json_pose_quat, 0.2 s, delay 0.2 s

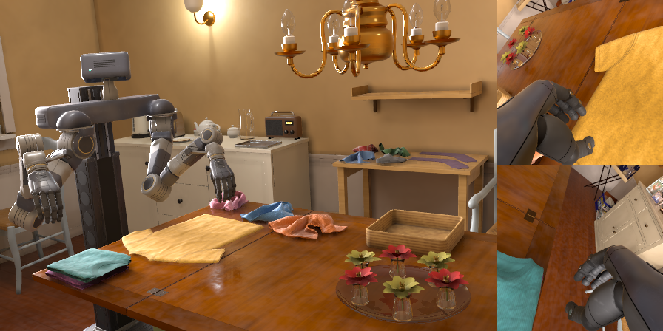R 347 -493 968, 2 -4 -100, 96 -28 3, 33, tips 15 25 124, 21 72 125, 4 74 125, -12 75 122, -27 77 109. L 481 86 893, -1 0 -100, -82 57 1, 33, tips 15 -25 124, 21 -72 125, 4 -73 125, -12 -75 122, -27 -77 109. Base. Camera 1687 -1253 1362, -61 77 -19, 79 61 -7
{"right": {"position": [0.347, -0.493, 0.968], "rotation": [0.021, 0.799, 0.601, -0.001], "gripper": 0.033, "thumb": [0.015, 0.025, 0.124], "index": [0.021, 0.072, 0.125], "middle": [0.004, 0.074, 0.125], "ring": [-0.012, 0.075, 0.122], "little": [-0.027, 0.077, 0.109]}, "left": {"position": [0.481, 0.086, 0.893], "rotation": [0.002, 0.463, -0.886, -0.003], "gripper": 0.033, "thumb": [0.015, -0.025, 0.124], "index": [0.021, -0.072, 0.125], "middle": [0.004, -0.073, 0.125], "ring": [-0.012, -0.075, 0.122], "little": [-0.027, -0.077, 0.109]}, "base": [0.000, 0.000, 0.000]}

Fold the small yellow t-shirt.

{"right": {"position": [0.388, -0.439, 0.954], "rotation": [0.024, 0.723, 0.691, 0.000], "gripper": 0.040, "thumb": [0.015, 0.019, 0.124], "index": [0.021, 0.074, 0.125], "ring": [-0.012, 0.076, 0.122]}, "left": {"position": [0.497, 0.095, 0.889], "rotation": [0.003, 0.392, -0.920, -0.001], "gripper": 0.040, "thumb": [0.015, -0.019, 0.124], "index": [0.021, -0.074, 0.125], "middle": [0.004, -0.074, 0.125], "ring": [-0.012, -0.076, 0.122]}}
